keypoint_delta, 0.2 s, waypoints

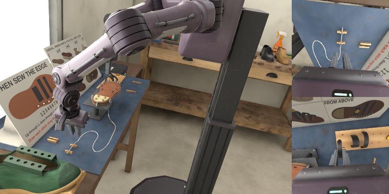R -143 529 1334, -1 100 0, 21 0 98, 13. L -193 586 801, 7 94 33, -98 0 21, 14. Base. Camera 646, 6 44 89, 99 -14 0

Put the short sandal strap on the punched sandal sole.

R506465470503499505500499494 L500500500 B500500500
